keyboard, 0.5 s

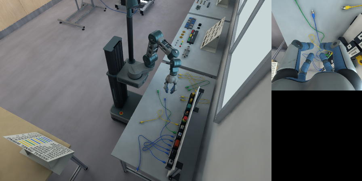R 290 1164 853, -9 92 -38, 52 -28 -81, 33, tips 0 -26 157, 26 0 157, 0 27 158, -26 0 157. Base. Camera 1385, -1 81 59, 100 1 0

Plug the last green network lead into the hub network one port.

> d27 f20 w105 k1 e20 j2 x1
